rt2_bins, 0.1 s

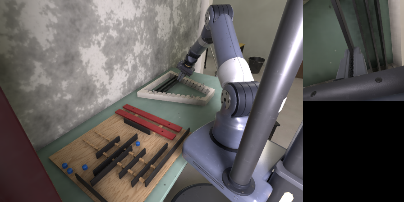R 623 -268 99, 41 11 -91, 86 29 42, 5. Base. Camera -171 535 615, 70 -49 -53, -59 -81 -3

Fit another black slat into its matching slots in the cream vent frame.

0 130 128 123 129 128 128 255 128 128 128
